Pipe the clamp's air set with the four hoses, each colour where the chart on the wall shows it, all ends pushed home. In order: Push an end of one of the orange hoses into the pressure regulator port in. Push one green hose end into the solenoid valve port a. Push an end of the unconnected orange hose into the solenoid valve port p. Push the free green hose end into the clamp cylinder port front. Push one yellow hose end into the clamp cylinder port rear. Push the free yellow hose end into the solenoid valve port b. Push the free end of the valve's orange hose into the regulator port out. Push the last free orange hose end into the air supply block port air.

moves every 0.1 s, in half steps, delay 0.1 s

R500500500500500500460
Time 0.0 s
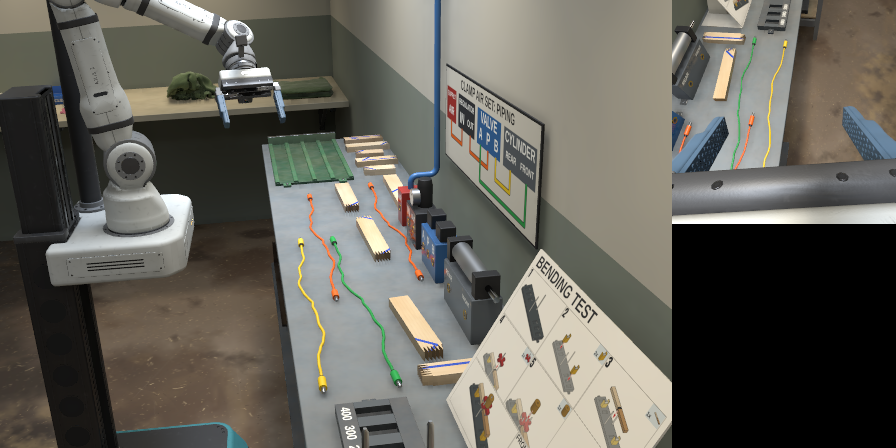C521 R455598653522565427405497469110e361523673

R508508500503504494460
R521518498507510487460
R532528498512518479460
R540534496518526470460
R545538496523532464460
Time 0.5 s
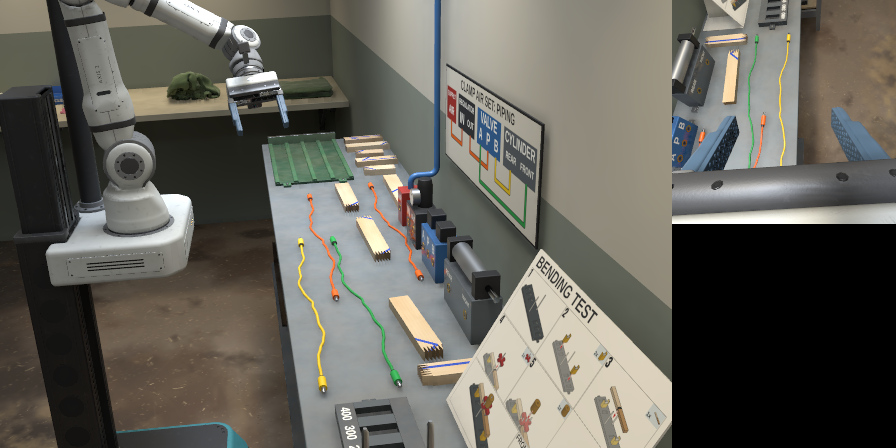C521 R460603653522567429403511479084e365522675

R551544496526536458460
R555548497529540456460
R555548497530542457460
R554546496530544460500
R554546496530544460500
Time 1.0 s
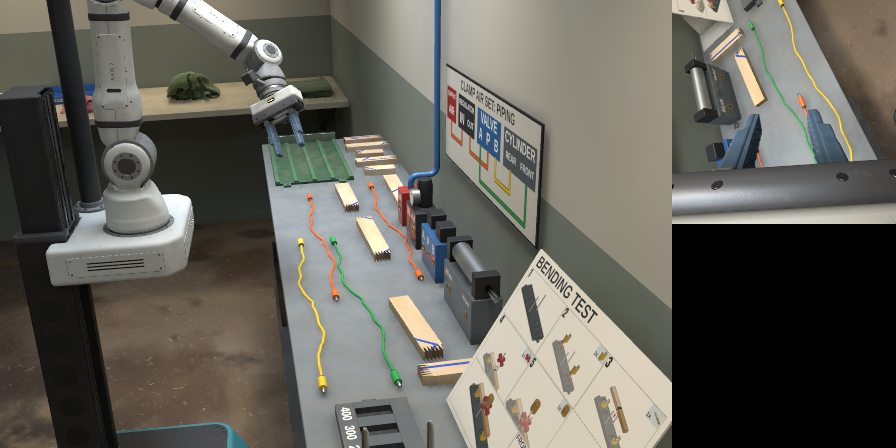C521 R475615652525575438414547522039e381521679

R555548497530544460500
R554546499530546463500
R552548497530548465500
R554548496530548465500
R554546496530548465500
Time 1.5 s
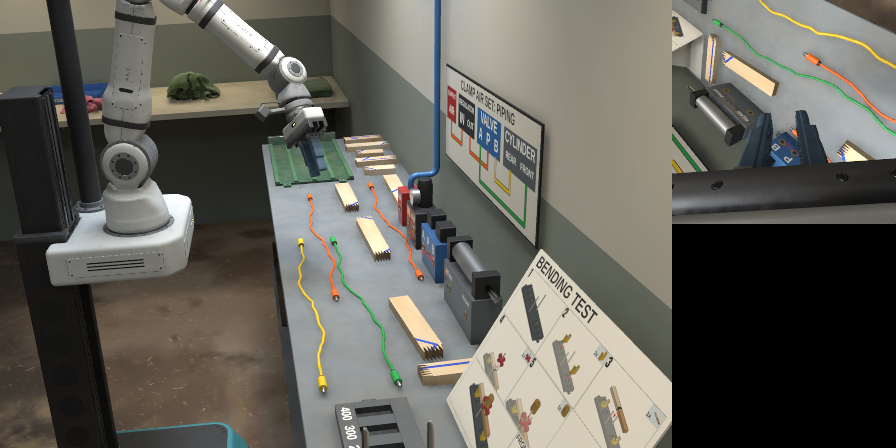C521 R489628651527581448454558567021e398523679

R555546497532548467500
R555546497533550468500
R554546496533552471500
R552546497532552472500
R554546499532552472500
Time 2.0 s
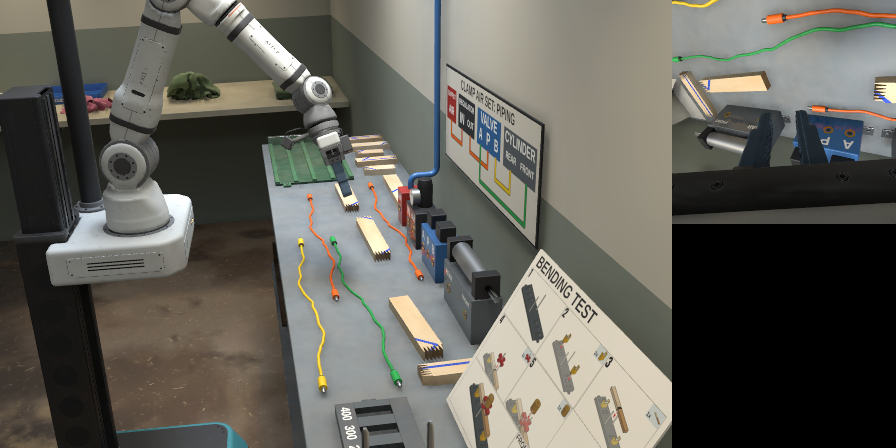C521 R504640650530587460509539591021e416528677

R555546497532552475500
R554546496533552477500
R552546497533552479500
R552546497533554479500
R552548497534554482500
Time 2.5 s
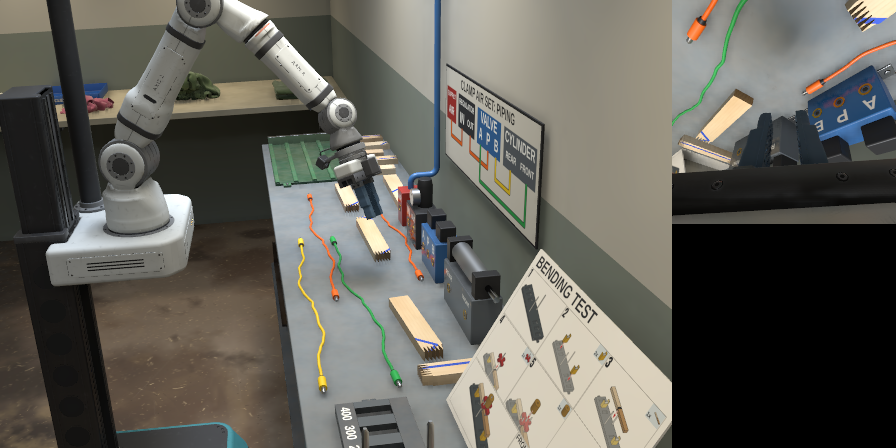C521 R521654649532591473563501578021e435538673

R549550497535554484500
R547550498534554485500
R545552499532556487500
R540552499531552488500
R532550498528544491500
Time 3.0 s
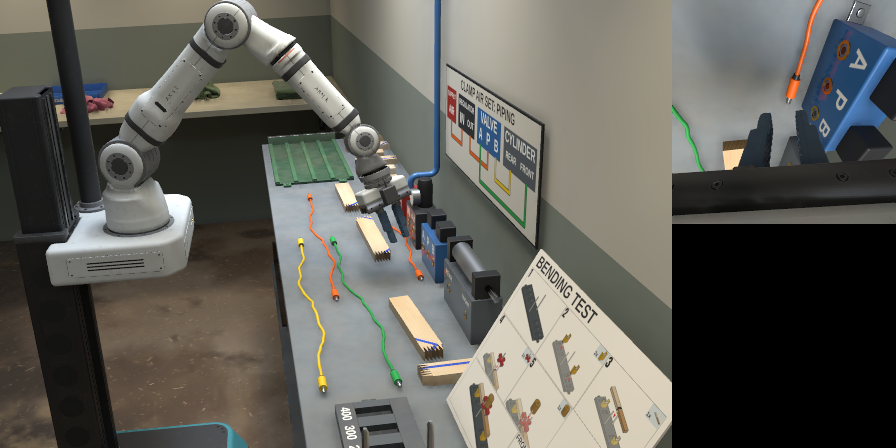C521 R532667648533593483590475537021e446547669

R527544498521534492500
R523540500515524495500
R514528500508514497500
R506512500
hold
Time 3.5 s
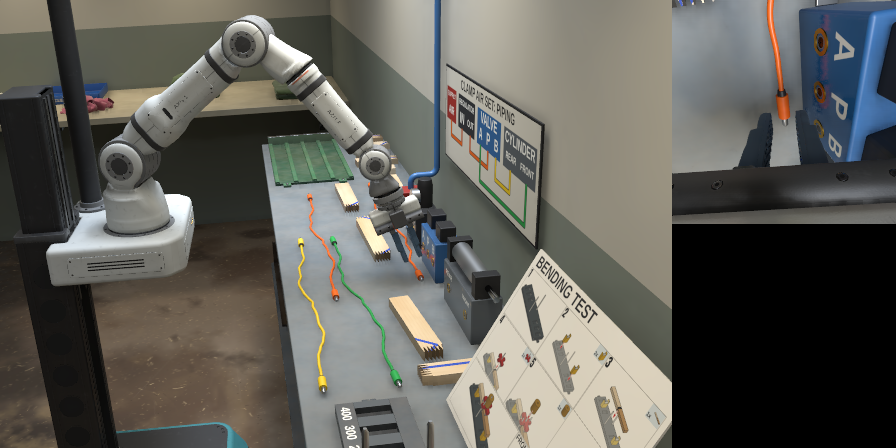C521 R538678648534594489594467510021e455556666

R500500500500500500500
R500500500
hold
R501502499
R506512494500498500500
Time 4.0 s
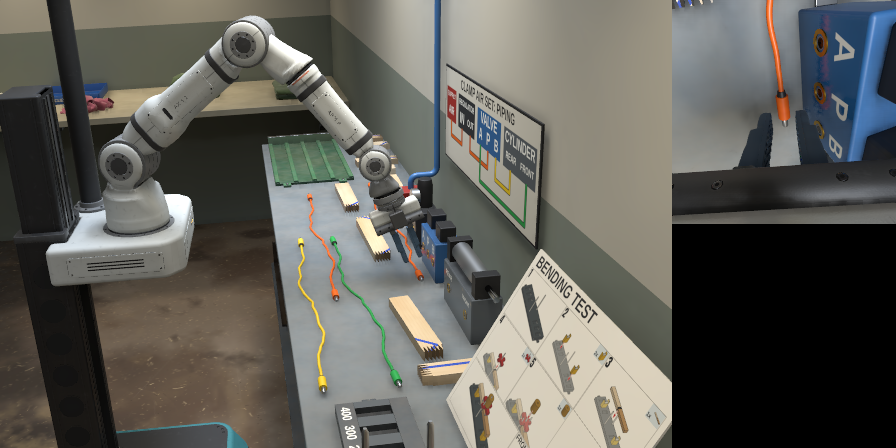C521 R539678648534594489594467510021e455557666

R510522490
R511526491500498500500
R508528494
R508528497
R507524498
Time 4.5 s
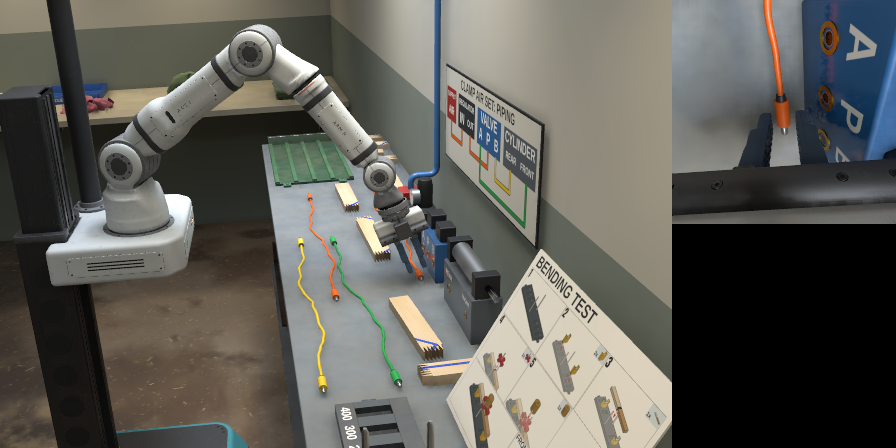C521 R541685646534594490594468511021e459562664

R504518501
R499510501497500503500
R493506502493502507500
R483506500488504516500
R473508499481504523500
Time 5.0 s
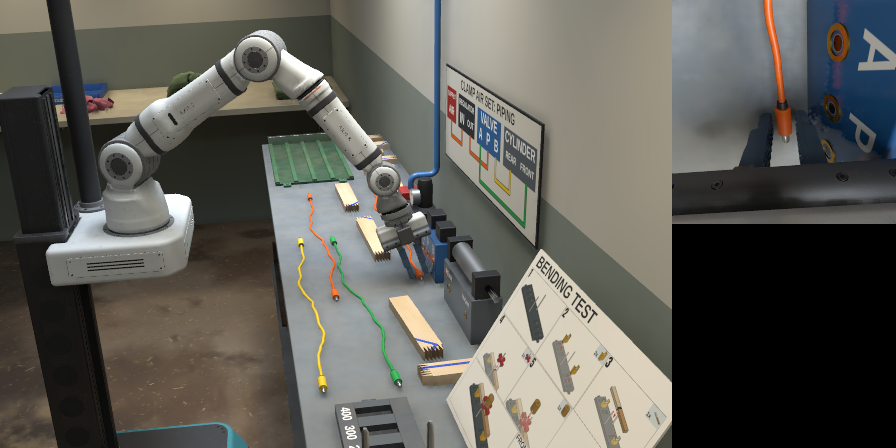C521 R541687646528595484596473511021e461564666

R467508499475504526500
R466508498474504527500
R474508498474502525500
R477506498478502520500
R480506498486502514500
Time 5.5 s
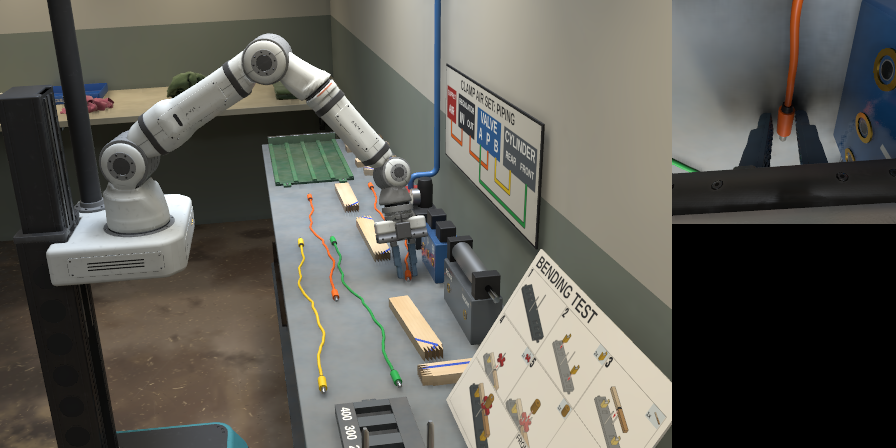C521 R534688646509593465599495512021e463567671

hold
hold
hold
hold
R496504499
R497502503
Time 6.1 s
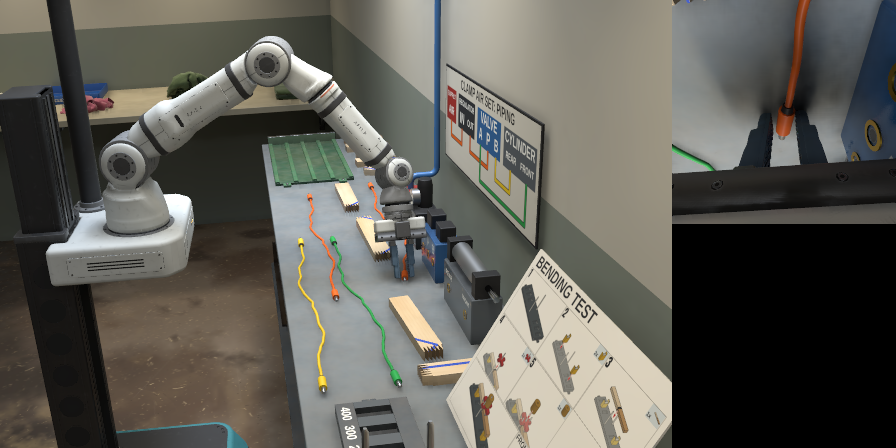C521 R533688645505592461599499512021e464569673

R499498504
R500500508
R502502507
R500502503
hold
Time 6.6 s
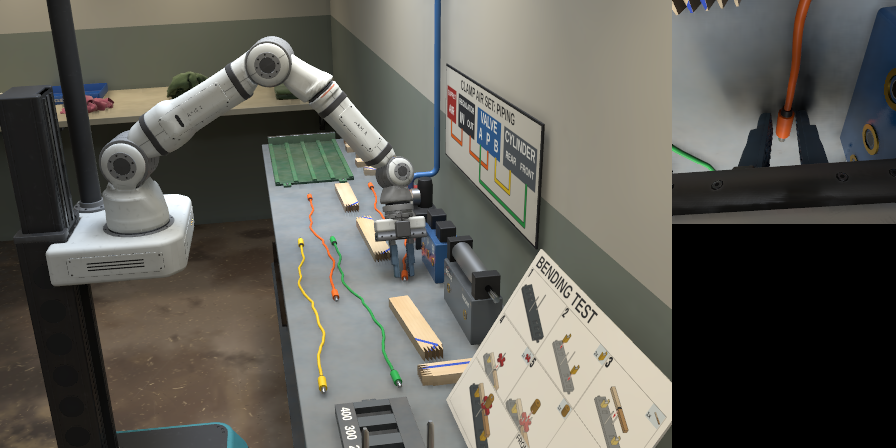C521 R533688646505592461599500512021e465569674

hold
R500502503500500500478
hold
hold
hold
R499490501503498500500
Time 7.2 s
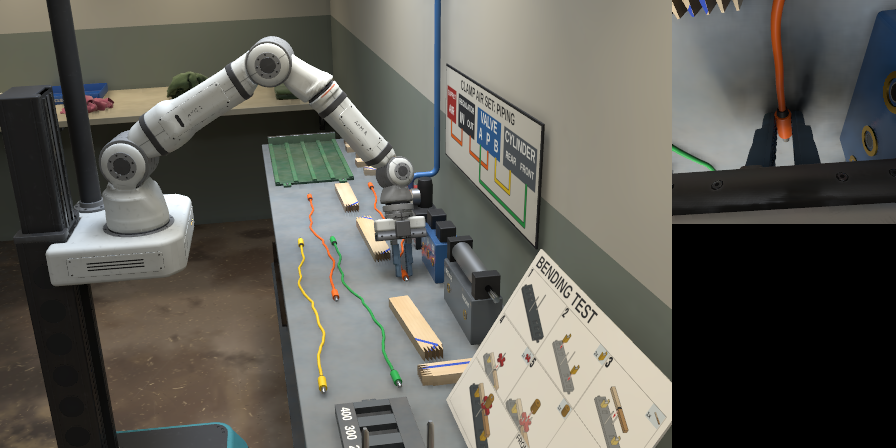C521 R533688647505592461599500512013e465569674

R497470506503496500500
R495448511500490500500
R489432520500476500500
R484428534500464500500
R476428549500456500500
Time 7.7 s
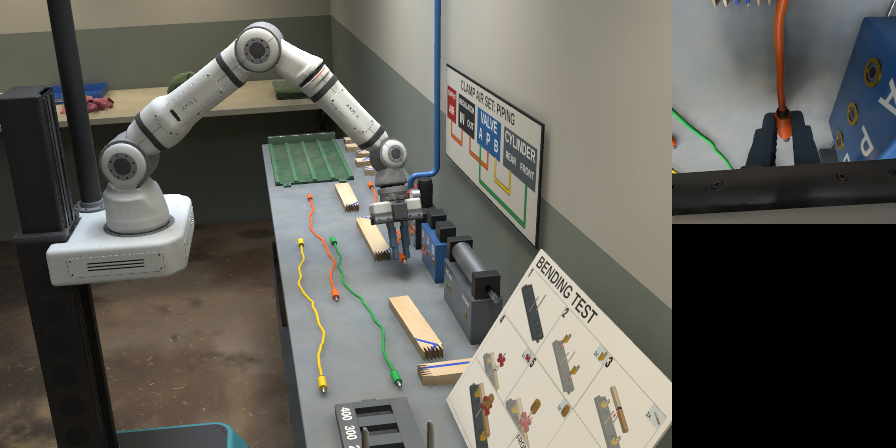C521 R532676650510592462597500525013e459561675

R469438564499452501500
R463450576499450501500
R458460582500448500500
R455468584501448501500
R455472587501450501500
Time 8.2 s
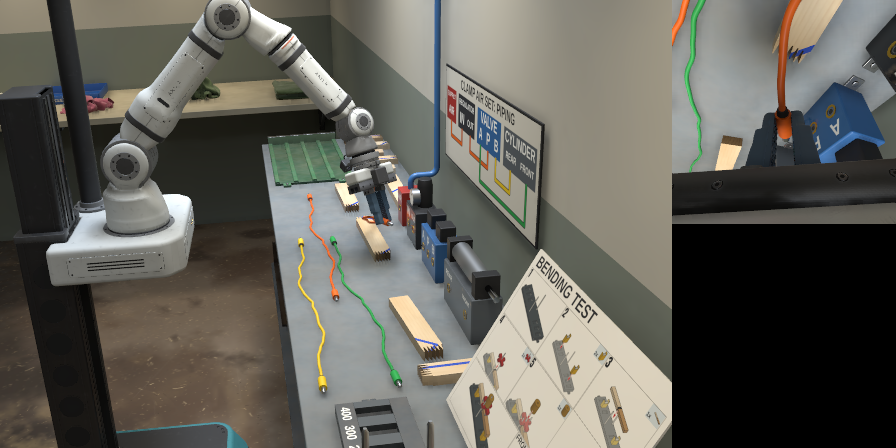C521 R522662669526592470575500566013e443544682

R455474590500450500500
R457476591500448500500
R461480593501448501500
R482500585501450501500
R516530570501450501500
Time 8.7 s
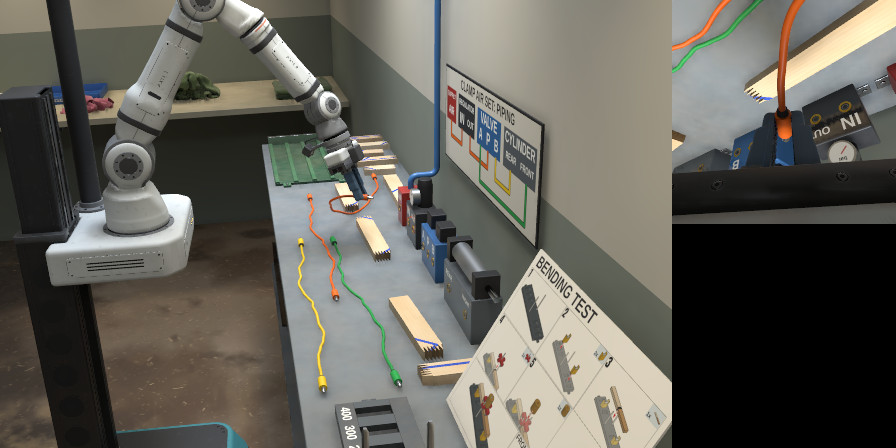C521 R511656694537592485536500593013e428535689

R545556549501450501500
R559566528501450499500
R557566516501458499500
R551562510500470500500
R543552508500480500500
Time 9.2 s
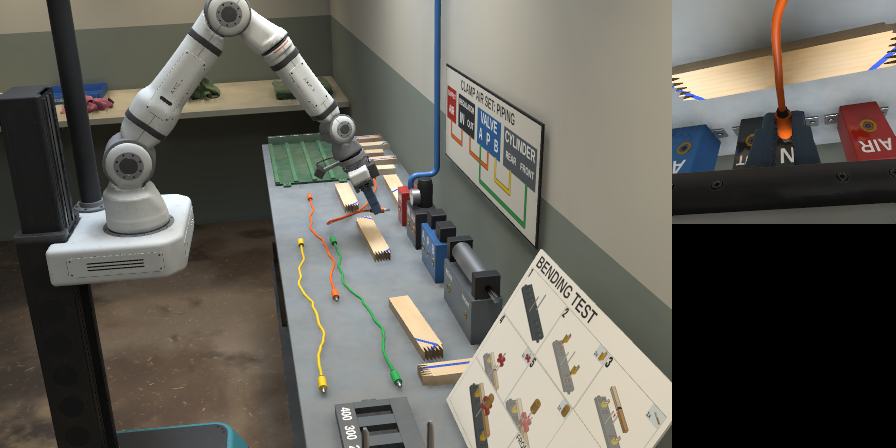C521 R523671704539592502494500600013e441544692

R531540505
R518524504
hold
hold
hold
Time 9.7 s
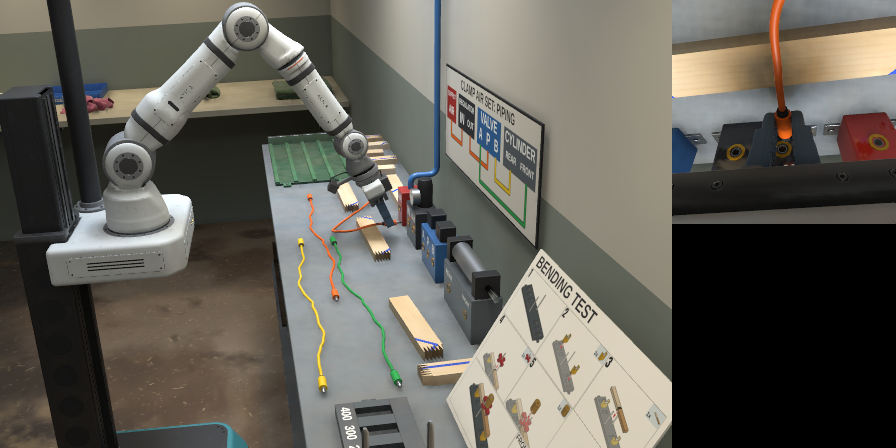C521 R529679705539592505488500599013e450552692

hold
R507500498
R513498495
R514498494
R513498495499498499500
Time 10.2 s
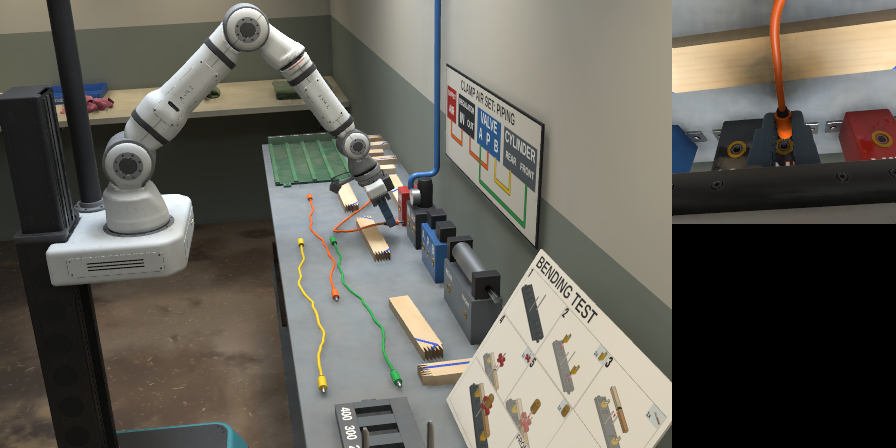C521 R531678705539592505488500599013e451552692

R513498498
R511498500
R511500500
R513500501
R516500501
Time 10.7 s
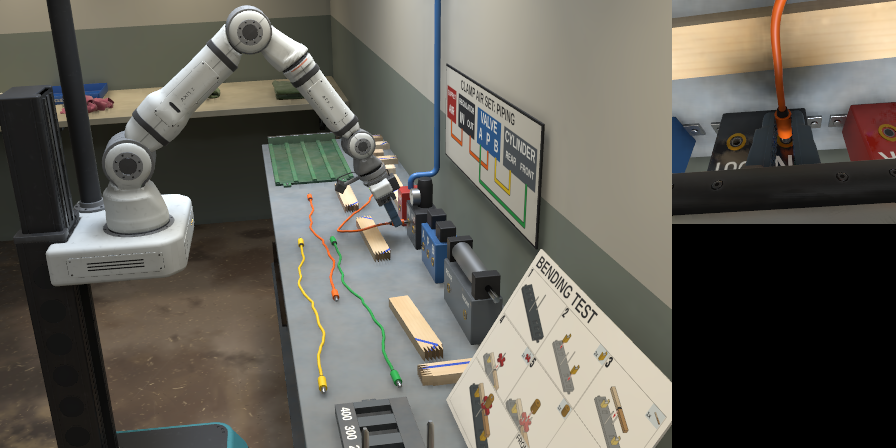C521 R534678704539592505487501599013e452554692

R520498502501500499500
R527498504503500494500
R530498504503502491500
R537498505501500490500
R543496505500500489500
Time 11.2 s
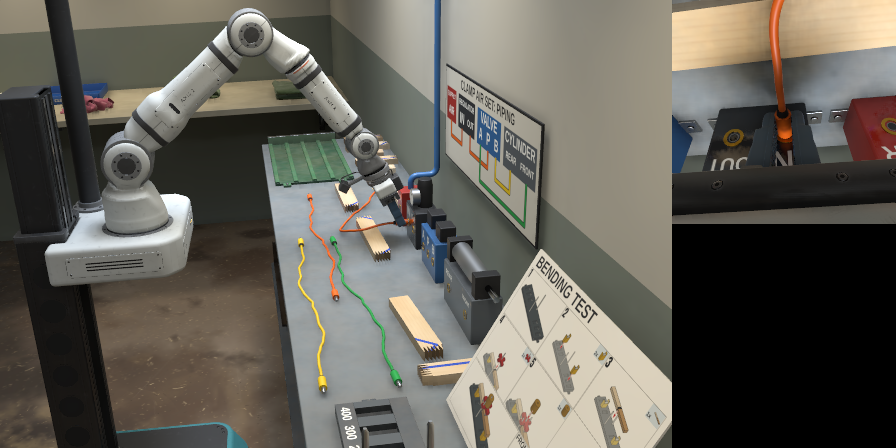C521 R537678705540591505487500599013e454555692

R535494503
R533492504
R523494502501498493500
R508496500501498496500
R499498499501500499500
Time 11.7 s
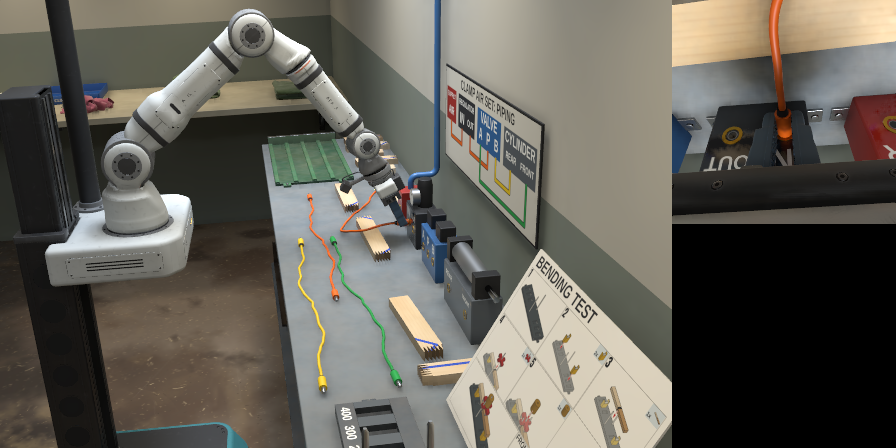C521 R537678705540591505488500599013e454556692

R491498497500500500500
R490498499
R490498499500500503500
R490498499500500503500
hold
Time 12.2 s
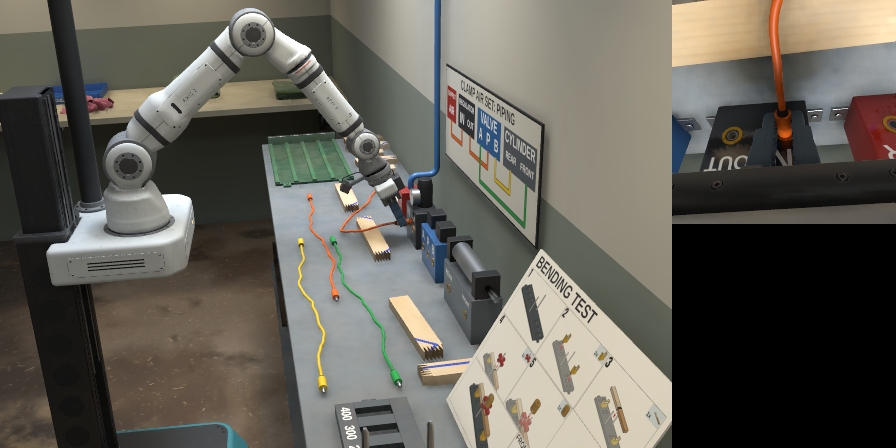C521 R537678705540591505487500599013e453555692

R497498500500500500500
hold
hold
hold
R500498500
hold
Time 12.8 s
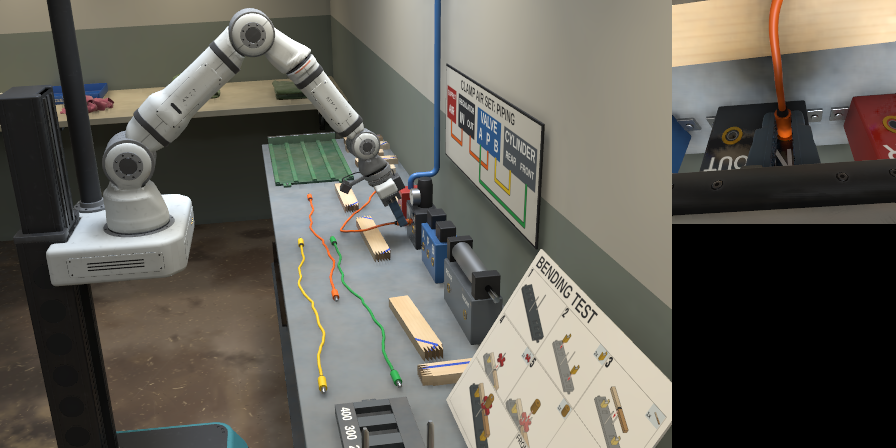C521 R537678705540591505487500599013e453555692

hold
hold
R500498500500500500512
hold
hold
hold
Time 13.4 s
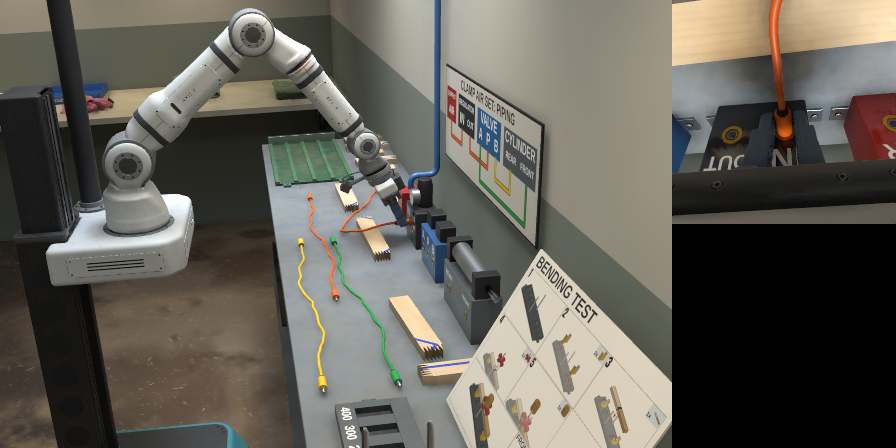C521 R538678705540591505487500599023e453555692

hold
R489488497
R474468495
R467456496500488500500
R466456498499472501500
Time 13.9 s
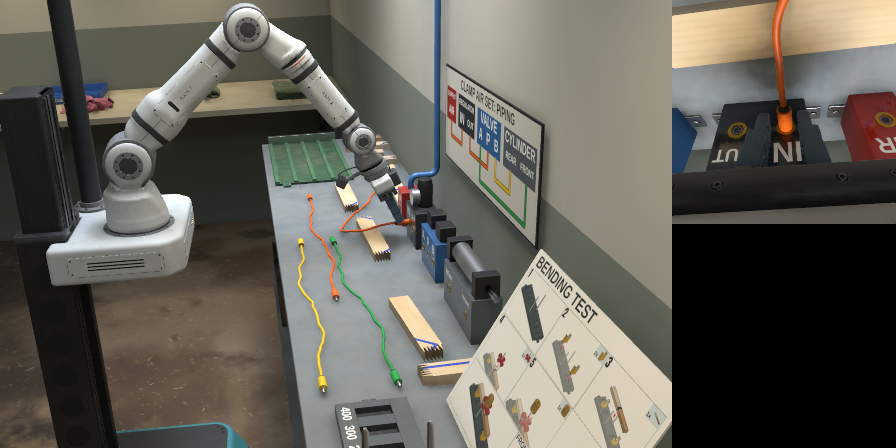C521 R534674704540591505486500599025e451552691

R465464497500460503500
R462470497500452503500
R459478497500446500500
R455484498500444500500
R452492495500444500500
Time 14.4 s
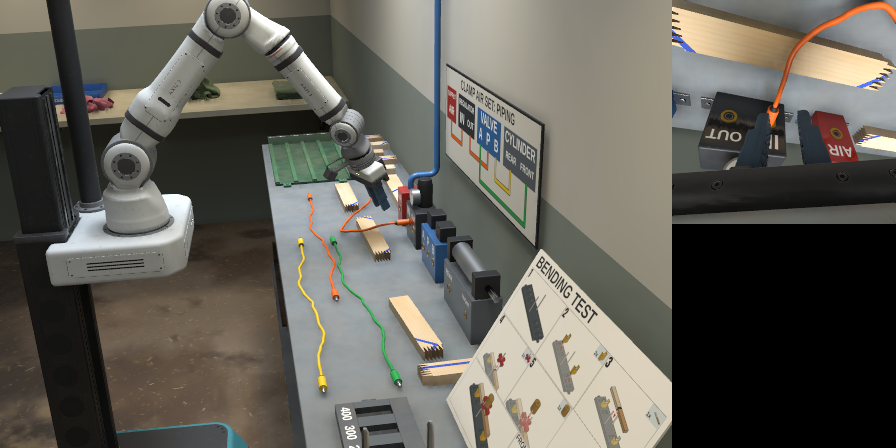C521 R524666704534592521448500585025e442544686

R450500494500444500500
R449504493500444500500
R449508493499444501500
R449512493499444501500
R449518493500444500500
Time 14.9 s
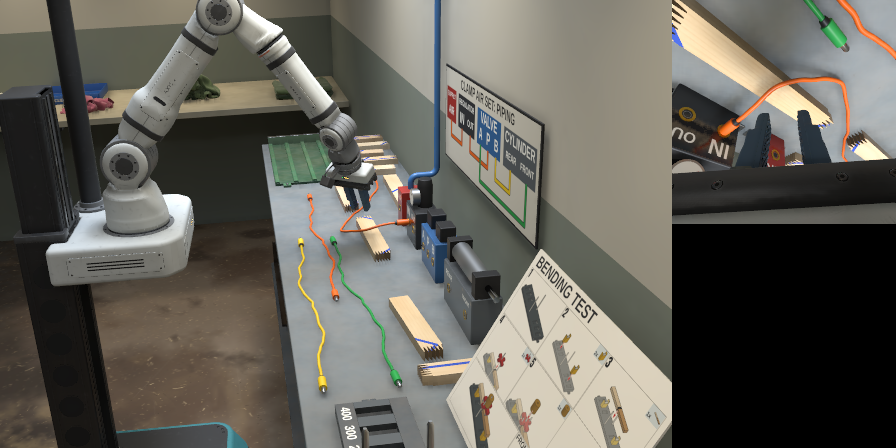C521 R510666702519592534412500548025e439541681

R452520493500444500500
R453522491500446500500
R459526491499450501500
R466526492499454501500
R472528495500464500500
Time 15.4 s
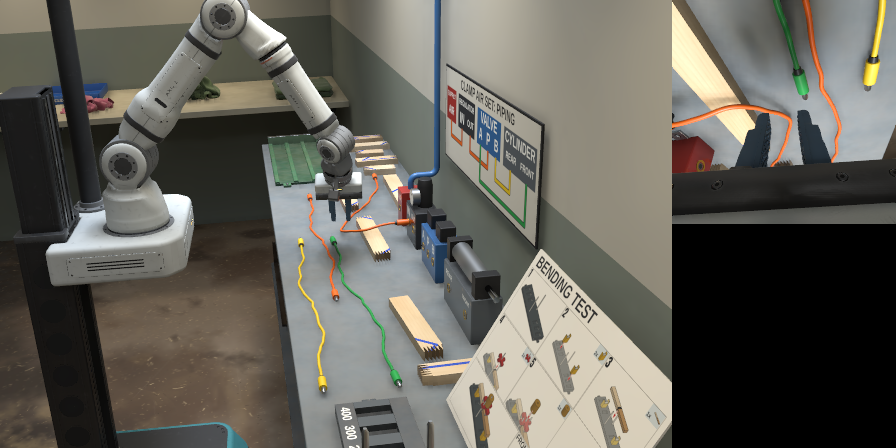C521 R498672700500592539400500500025e442543678

R474528495500474500500
R480522495500484500500
R491510497
hold
hold
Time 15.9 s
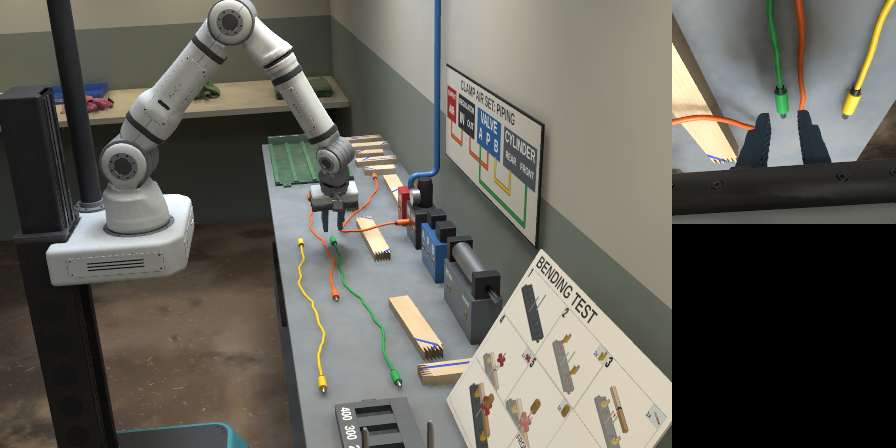C521 R493677699493592539402500483025e446546678

hold
R502508504500500500497
R502518510
R502528513499502501500
R500532511
R500532508
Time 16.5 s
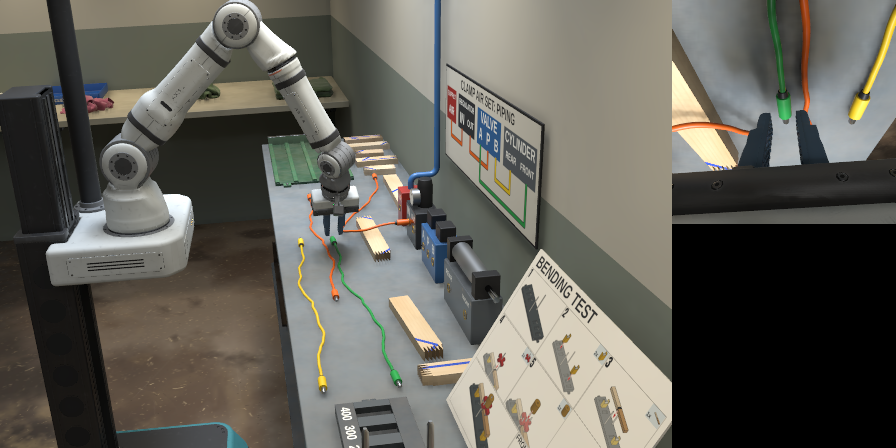C521 R494683701493592538401500484022e449550679

R500528503
R500522500
R500516500
R500508500
hold
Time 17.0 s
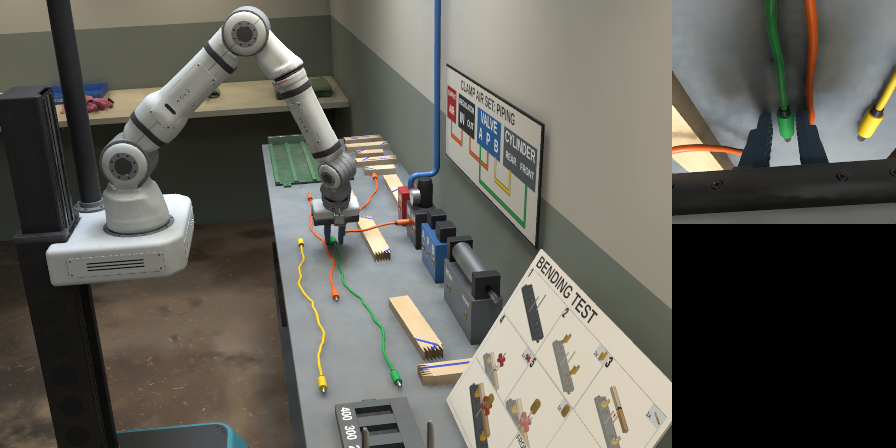C521 R494688702493592538401500484022e452553679

hold
R500504500500500500478
hold
hold
hold
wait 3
